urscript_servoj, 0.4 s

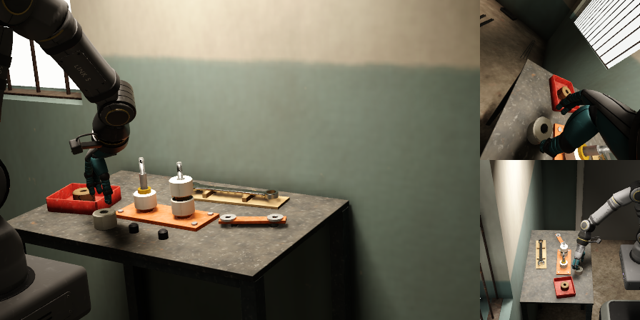R joints 26 12 24 127 53 35 -105, 421 82 867, 0 0 -100, 51 86 0, 56, tips 12 5 104, 20 74 105, 5 74 105. Torso joints 493. Base. Camera -609 -860 1319, 82 50 -28, 51 -86 -6
servoj([0.4471, 0.2169, 0.4176, 2.2112, 0.9165, 0.6085, -1.8270])
rq_move(76)
set_thumb([0.012, 0.005, 0.104])
set_index([0.020, 0.074, 0.105])
set_middle([0.005, 0.074, 0.105])
set_torso([0.493])
set_base([0.000, 0.000, 0.0000])

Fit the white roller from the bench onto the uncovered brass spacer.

servoj([0.4566, 0.2999, 0.4265, 2.2199, 0.9722, 0.5416, -1.9275])
rq_move(77)
set_thumb([0.012, 0.005, 0.105])
set_index([0.020, 0.074, 0.106])
set_middle([0.005, 0.075, 0.105])
